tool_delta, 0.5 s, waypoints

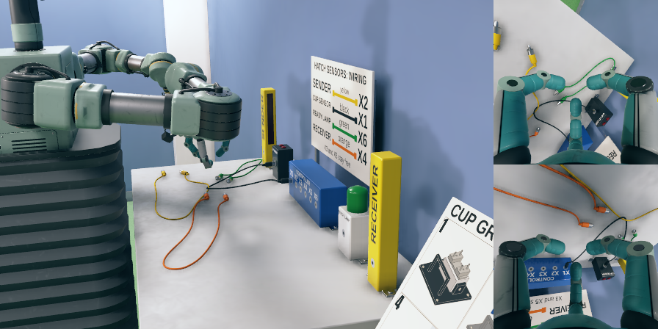R -106 392 1439, 20 94 29, 6 -30 95, 33, tips 0 -25 133, 21 12 133, -21 12 133. L -179 391 1794, 34 90 27, 27 -37 89, 34, tips 0 25 133, 21 -12 133, -21 -12 133. Base. Camera 530, -1 27 96, 100 3 0

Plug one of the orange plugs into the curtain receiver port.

R492536607536525468500t500499500i500500500m500500500 L500500500500500500499t500499500i500500500m500500500 B500500500
